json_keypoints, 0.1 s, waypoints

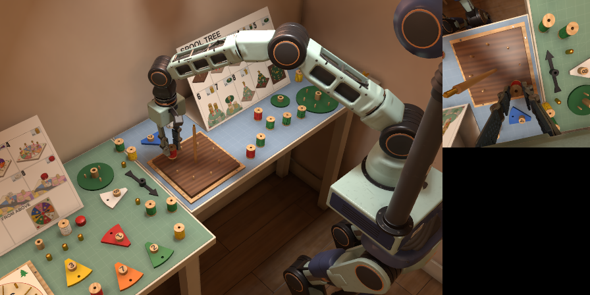R 562 351 83, -1 0 -100, -6 100 0, 29. Base. Camera -345 927 1125, 54 -46 -70, -65 -76 0
{"arm": {"points": [563.7, 351.2, 203.4, 563.8, 326.2, 83.5, 560.9, 375.3, 83.3]}, "base": [0.0, 0.0, 0.000]}

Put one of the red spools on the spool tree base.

{"arm": {"points": [562.9, 350.8, 186.1, 563.0, 329.4, 66.1, 560.8, 371.8, 66.1]}}
